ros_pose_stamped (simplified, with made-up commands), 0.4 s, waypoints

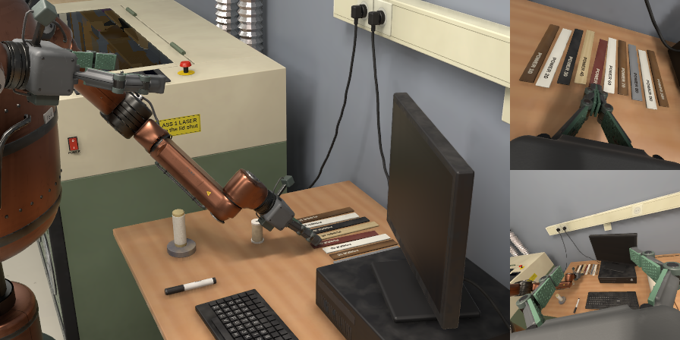R 474 -103 681, 54 81 -25, 83 -56 -2, 138. L 577 600 25, 57 43 -70, 60 -80 0, 0. Camera 983 -1059 994, -30 86 -41, 95 31 -3
right_pose: {position: {x: 0.4739, y: -0.1032, z: 0.6811}, orientation: {x: -0.700, y: -0.367, z: -0.538, w: 0.293}}
right_gripper: {position: 0.1380}
left_pose: {position: {x: 0.5769, y: 0.6000, z: 0.0251}, orientation: {x: -0.874, y: -0.292, z: -0.369, w: 0.123}}
left_gripper: {position: 0.0000}

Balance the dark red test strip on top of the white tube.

right_pose: {position: {x: 0.4737, y: -0.1028, z: 0.6815}, orientation: {x: -0.700, y: -0.367, z: -0.538, w: 0.293}}
left_pose: {position: {x: 0.5741, y: 0.5987, z: 0.0343}, orientation: {x: -0.875, y: -0.293, z: -0.366, w: 0.123}}
left_gripper: {position: 0.0150}
